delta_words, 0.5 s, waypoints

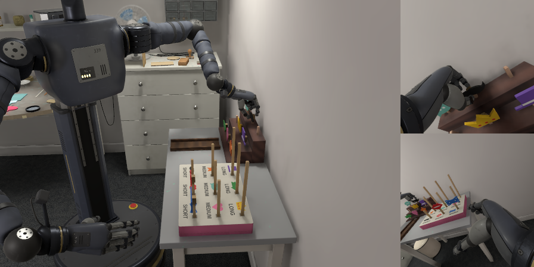R -230 593 642, 30 46 84, 95 -8 -29, 96, tips 15 -12 123, 21 106 124, 4 106 125, -13 107 122, -28 104 102. L 223 573 1283, 34 94 1, -94 34 -5, 11, tips 15 -28 124, 15 -65 126, 6 -44 74, -10 -40 66, -21 -39 60. Base. Camera 719, 0 46 89, 100 1 0

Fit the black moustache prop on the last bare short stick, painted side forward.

R right 0 L left 1 tipaway 0 close 8t500495500i500508499m500500500r500500500l500499499 B500500500
